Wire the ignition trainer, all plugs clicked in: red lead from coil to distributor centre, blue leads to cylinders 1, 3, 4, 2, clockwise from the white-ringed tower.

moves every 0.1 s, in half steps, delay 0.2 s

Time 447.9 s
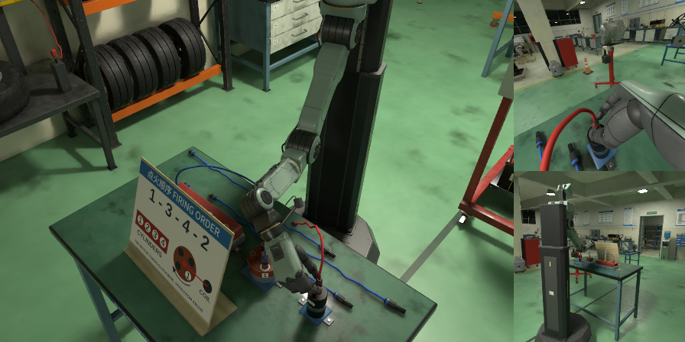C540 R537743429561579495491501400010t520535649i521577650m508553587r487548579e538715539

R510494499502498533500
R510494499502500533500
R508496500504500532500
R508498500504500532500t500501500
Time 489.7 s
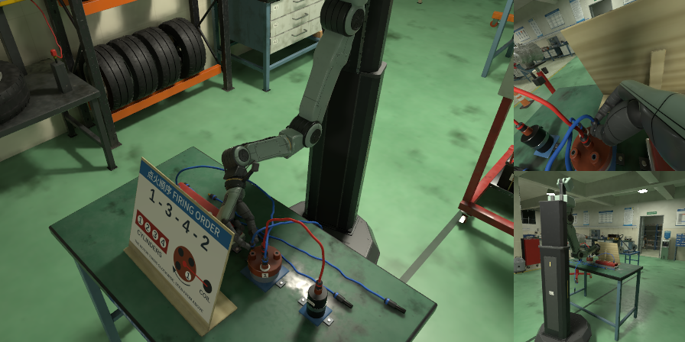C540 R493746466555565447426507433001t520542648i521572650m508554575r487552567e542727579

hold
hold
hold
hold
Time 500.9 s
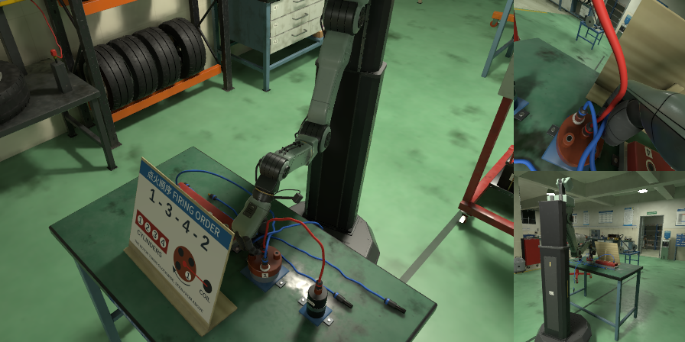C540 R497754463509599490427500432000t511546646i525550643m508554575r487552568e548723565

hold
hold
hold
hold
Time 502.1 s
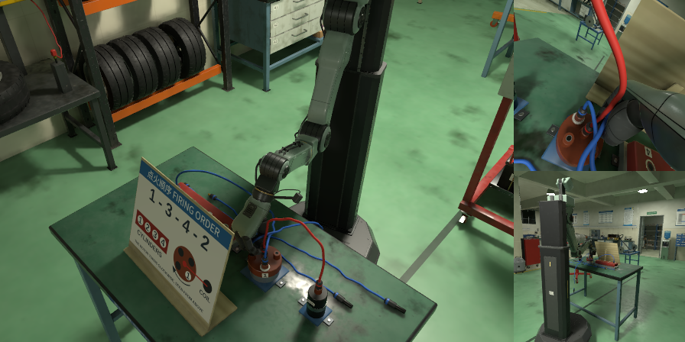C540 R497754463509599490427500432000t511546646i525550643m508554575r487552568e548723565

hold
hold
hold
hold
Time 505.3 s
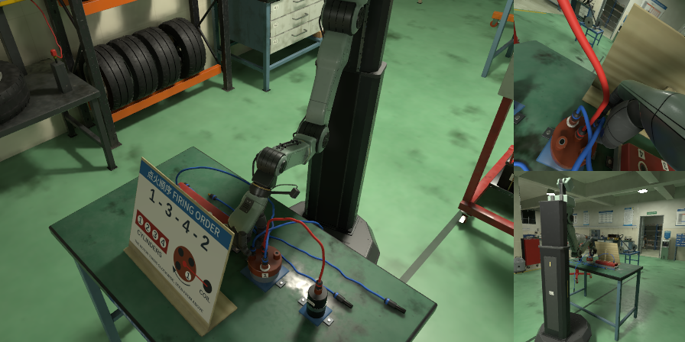C540 R494749464509599490426500432005t520538648i522571648m508553590r487549579e546723565

Rt502522493i503482494m500500496r500500497
Rm500500496r500500497
Rt501516495i502488496m500500496r500500497
R500502500t501512497i501491497m500500496r500501497
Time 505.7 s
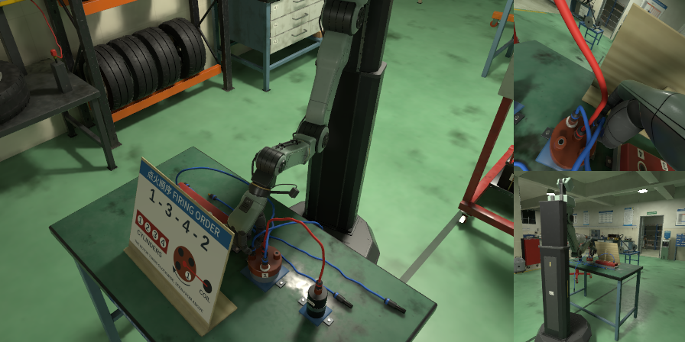C540 R494749464509599490426500432003t520539648i522570649m508552585r487549574e546723565

R500504500m500500496r500501497
R500510500t501514496i501489497m500500496r500501497
R500516500t501518495i502486496m500500496r500501497
R500520500t502521493i503483494
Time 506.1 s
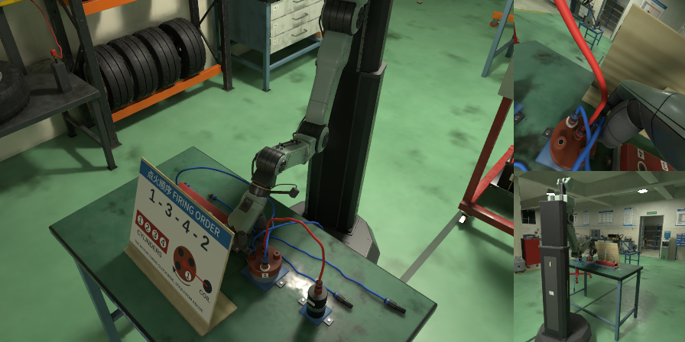C540 R494749463509599489426499432003t520539648i522570649m508553580r487550570e546723565

R500526500t502524492i503480492m500501498r500501498
R500530500t503527491i504477491
R500532500t503530489i505475489m500501499
R500528500r500501500
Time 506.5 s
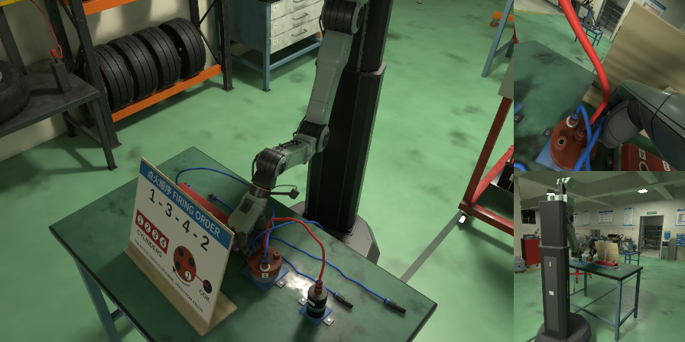C540 R494751463509599489426499432003t519539648i522569649m508553577r487551567e547723565

R500532500
R500534500
R500536500
hold
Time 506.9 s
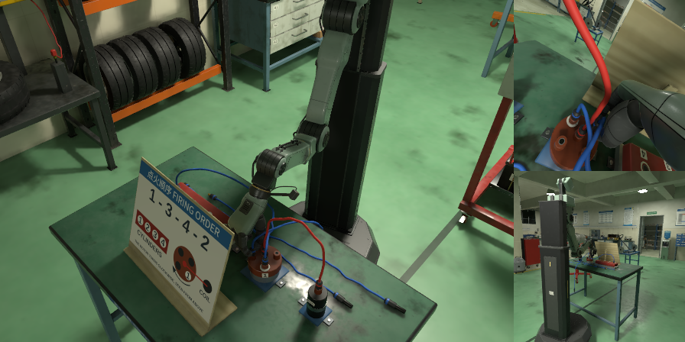C540 R494751463509599488426498432003t519539648i522569649m508554576r487552567e547723565

hold
hold
hold
hold
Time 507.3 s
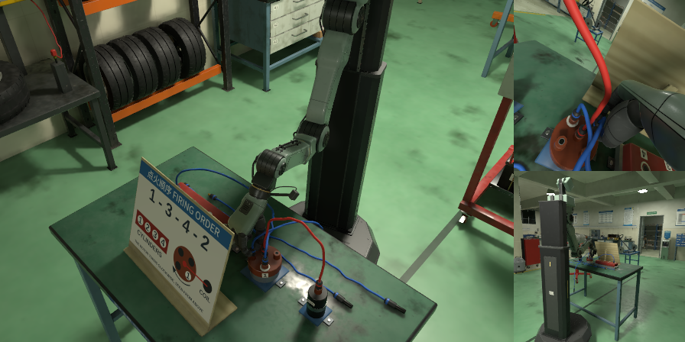C540 R494752463509599488426498432003t520539648i522569648m508554576r487552567e547723565

R502526499
R502518499
R501508498
R502498499
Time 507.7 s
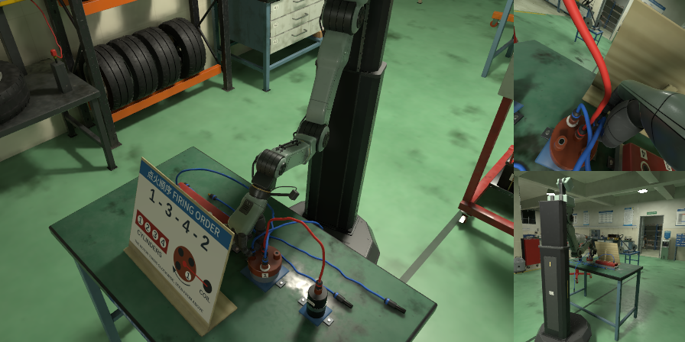C540 R494751463509599489426499432003t520539648i522569648m508554576r487552567e547723565

R502492499
R501488498t503528490i504478491
R499488498t502521494i502484495m500501499r500500499
R500488500t502516495i501488496
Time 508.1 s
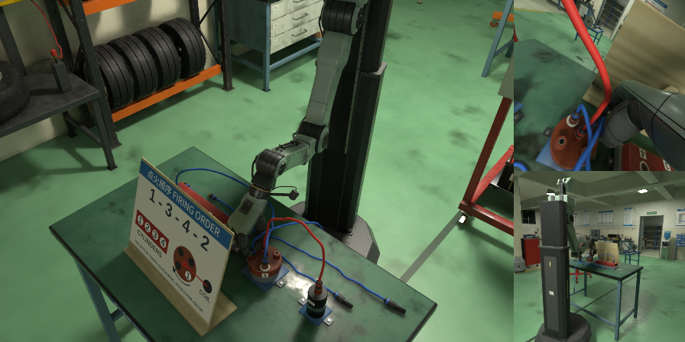C540 R494751463509599490426500432003t519539648i523569649m508554576r487552567e547723565

Rt503520494i501484494m500500499
Rt504524492i504480492
Rt504526491i504477491r500500501
Rt504529489i504475489m500500501
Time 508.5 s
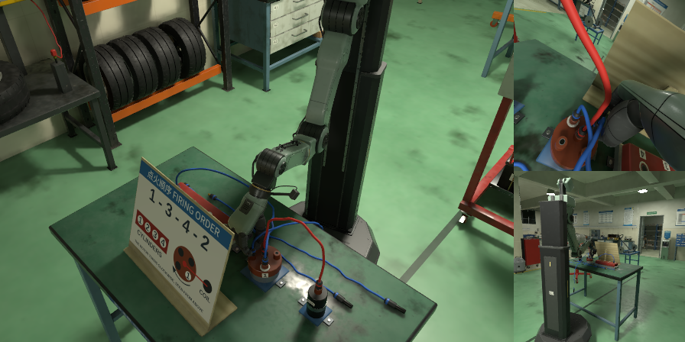C540 R494751463509599490426500432004t518539649i522570650m508554575r487552566e547723565

Rt505532488i504472488
hold
R500496500
R499508498t506532488
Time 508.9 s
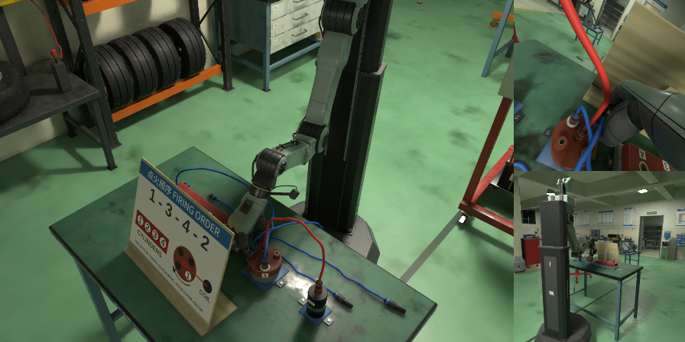C540 R494750463509599490426500432002t517540649i524569650m508554576r487552567e547723565

R500518500
R500524500
R498526501
R500518500t505522493i501481492m500499503r500498503
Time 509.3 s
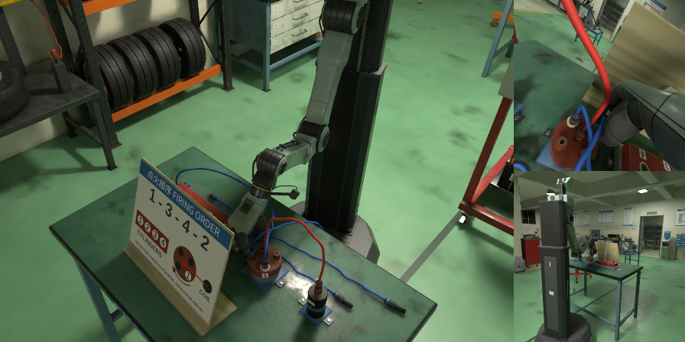C540 R494751463509599489426499432002t516540649i525569650m508554576r487552567e547723565

R500510500t504509498i499493498m500499507r500499506
R502506499t503497500i498506500m500498510r500497510
R502500499t504500500i497504500m500500507r500499507
R501488502t505498500i498508500m500500507r500499506
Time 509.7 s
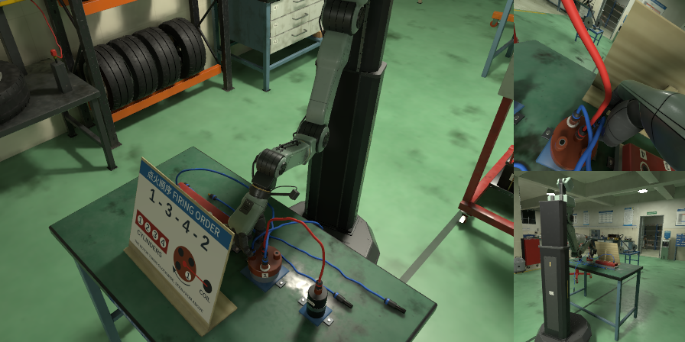C540 R494751463509599489426499432004t516538649i523570650m508553583r487550574e547723565

R497472505t504495499i498508500m500500503
R496458507t503493499i499507500m500500502
R494448508t501493499i499504500m500500501
R490444509t500495500
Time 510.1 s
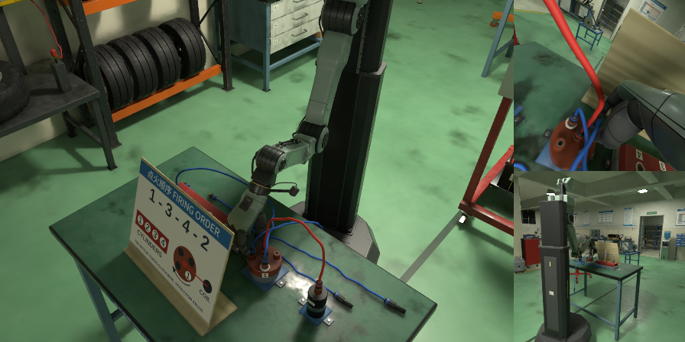C540 R494745464509599489426499432014t521533648i521579650m508553589r487549579e546722564

R491452511t499499500
R495472506
Rt499502500
Rt499502501
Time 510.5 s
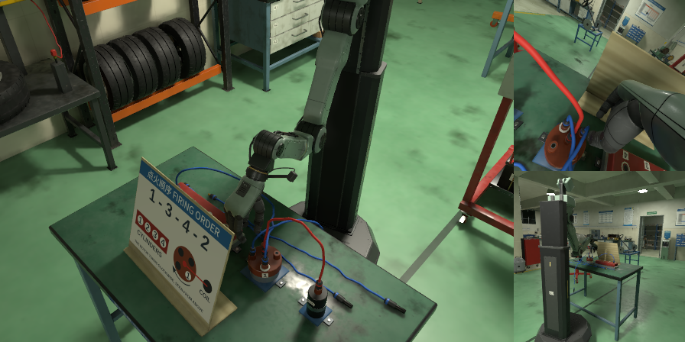C540 R492735466509599489426499432018t520529648i520581650m508553590r487549580e543720561

hold
hold
hold
hold
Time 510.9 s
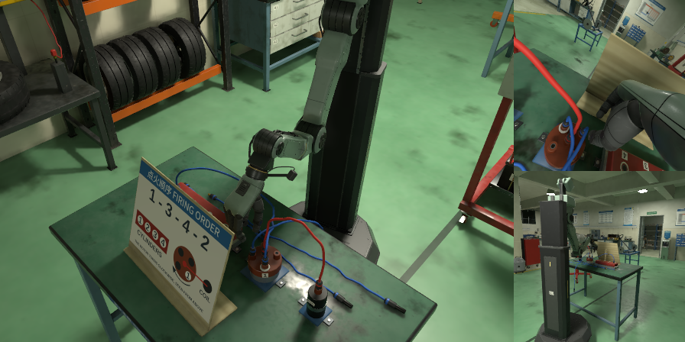C540 R492735465509599490426500432017t520531649i520581650m508553590r487549580e543720561

hold
hold
hold
hold
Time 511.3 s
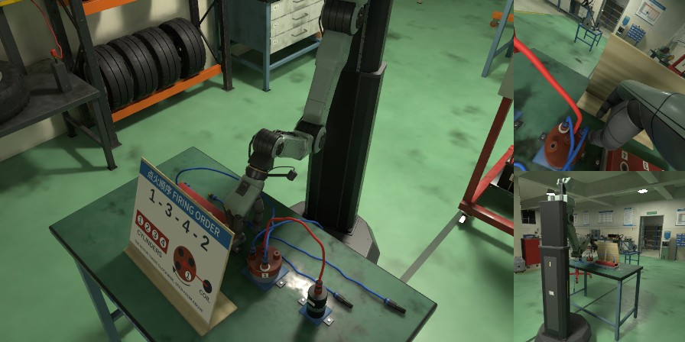C540 R492735465509599490426500432017t520531649i520581650m508553590r487549580e543720561

hold
hold
hold
hold
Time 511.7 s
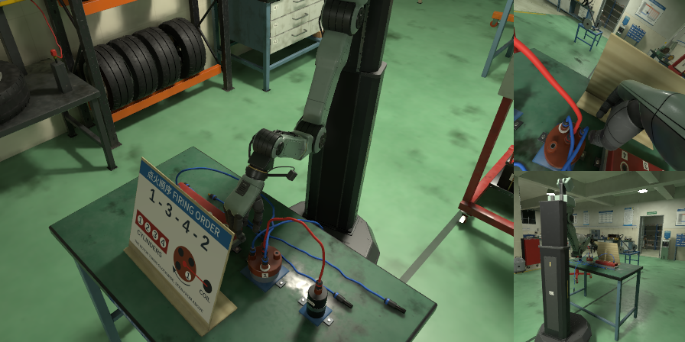C540 R492735465509599490426500432017t520531649i520581650m508553590r487549580e543720561

hold
hold
R499470504t500498500i500503500
R504442513501498504500t500497500
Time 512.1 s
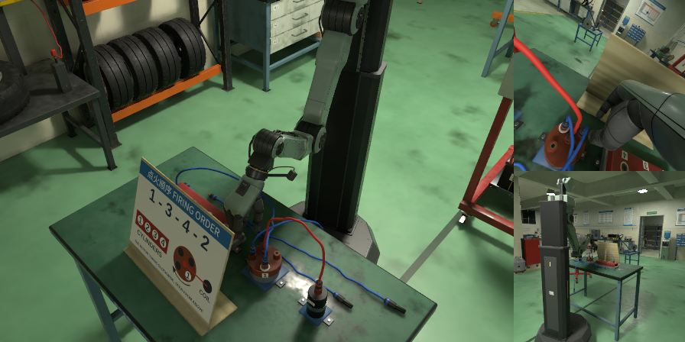C540 R492735465509599490426500432017t520531649i520581650m508553590r487549580e543720561

R524434530500496508500i499503500
R548444548502496514500
R567464557505498524500
R576484558506498532500
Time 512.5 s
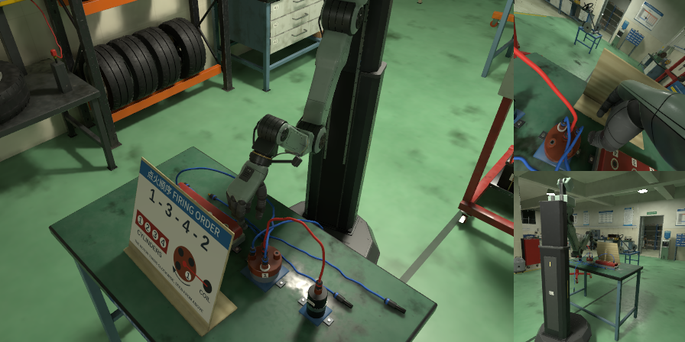C540 R497723472503599490428495431021t519528649i520584650m508553590r487549580e545721562

R579502553507496536500
R579514547509496537500
R586526543512492534500
R594536540516488531500
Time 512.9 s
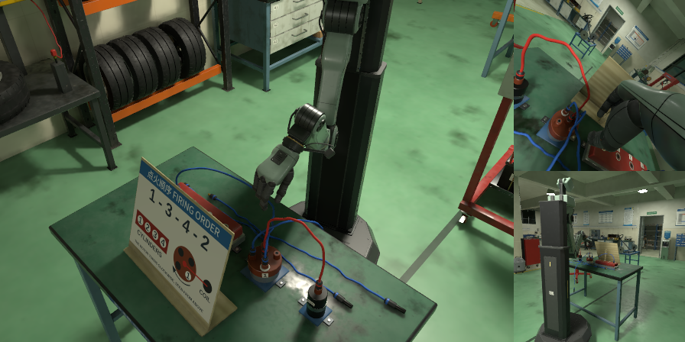C540 R513722484477597494432479429021t519528649i520584650m508553590r487549580e560729574

R595544536517486528500
R595550532518484526500
R596554527520484523500
R596558525522484523500
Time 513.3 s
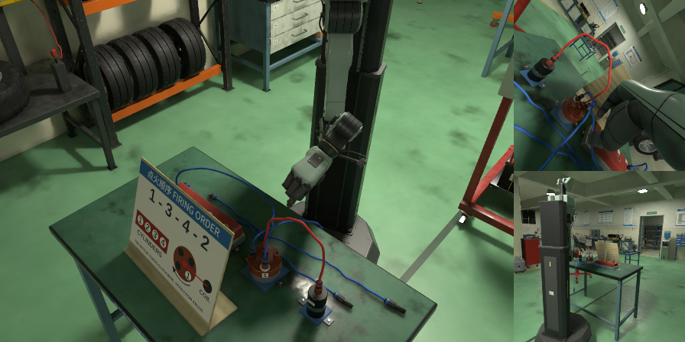C540 R532730493456590501445474420021t519528649i520584650m508553590r487549580e569733590

R593560524522484523500
R592562522522484523500
R592564520523484520500
R592564520523484520500
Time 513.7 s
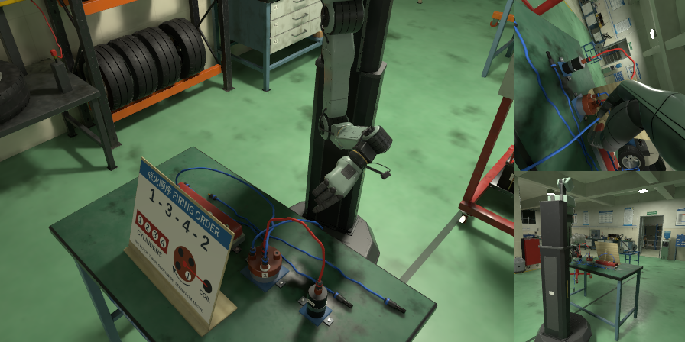C540 R552742498439579508460478411021t519528649i520584650m508553590r487549580e571734599

R591566523520484519500
R587570524518484519500
R579576526518486518500
R570584531515486516500
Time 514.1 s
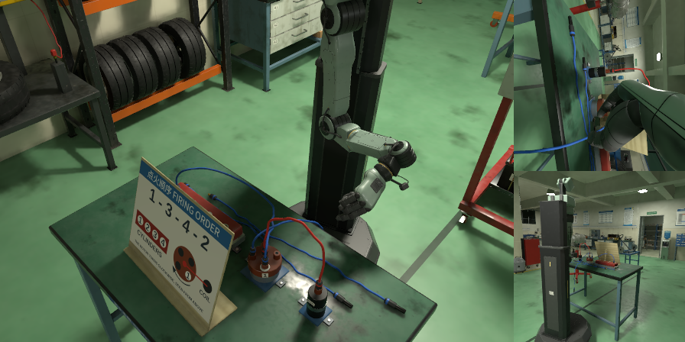C540 R571756504426566510474486404021t519528649i520584650m508553590r487549580e573734599

R554592534513484517500
R534596538511482515500
R506598540507478515500
R479598540504474513500
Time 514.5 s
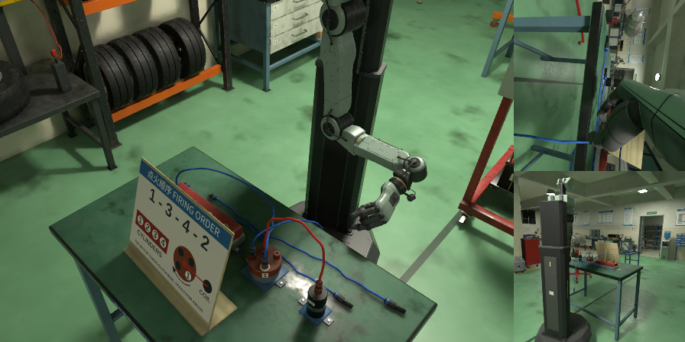C540 R583775511416554507488493401021t519528649i520584650m508553590r487549580e574734600

R460598539503472511500
R453596537503472510500
R457592532503478510500
R466588525503484510500
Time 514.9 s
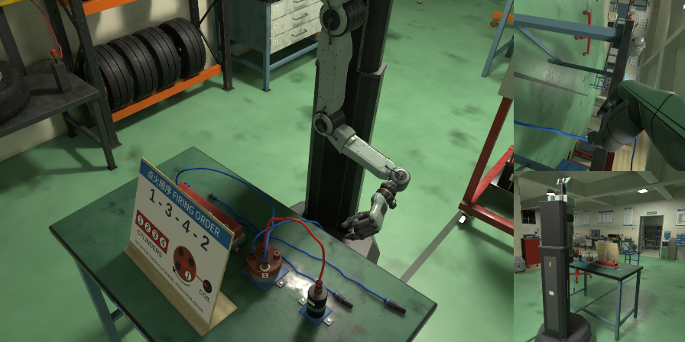C540 R576796518411544490508495400021t519528649i520584650m508553590r487549580e565734609

R478580517502490506500
R488570510503494503500
R495554504503496503500
R498540501
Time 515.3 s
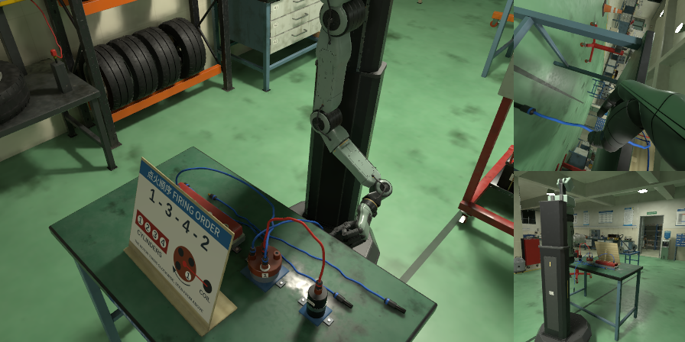C540 R570813522409539483517497402021t519528649i520584650m508553590r487549580e566734608

R500522500
hold
hold
R500500500500500500500
